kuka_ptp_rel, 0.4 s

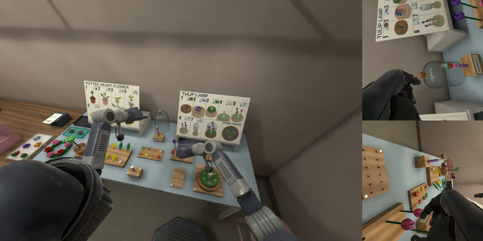R joints -2 31 -42 68 60 -57 -109, 476 144 916, 50 35 -79, -57 82 0, 20, tips 15 22 125, 15 71 126, 6 44 74, -10 41 66, -21 39 59. L joints 78 37 -52 95 51 -67 -77, 521 450 1055, 46 44 -77, -69 72 0, 72, tips 15 12 123, 16 -105 124, 6 -44 75, -10 -40 66, -22 -39 60. Torso joints 708. Base. Camera 111 28 1572, 67 22 -71, 32 -95 0

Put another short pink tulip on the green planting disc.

R: PTP_REL {A1 -1.77, A2 -0.13, A3 0.41, A4 -4.74, A5 1.88, A6 3.63, A7 -3.57}
L: PTP_REL {A1 0.00, A2 0.01, A3 0.01, A4 -0.05, A5 0.03, A6 0.02, A7 -0.04}
